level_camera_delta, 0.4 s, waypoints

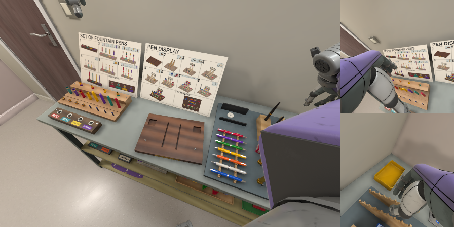R 534 369 355, 1 99 14, 98 2 -19, 22, tips 15 28 124, 21 66 125, 4 65 125, -12 66 122. L -226 86 422, 0 100 0, 36 0 -93, 96, tips 15 12 123, 21 -106 124, 4 -106 125, -13 -107 122. Base. Head -21 50. Camera 591, 0 77 64, 100 0 0

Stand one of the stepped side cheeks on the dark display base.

R509617494500505497501t500501500i500499500m500499500r500498500 L500500500500500500500 B500500500 E500500
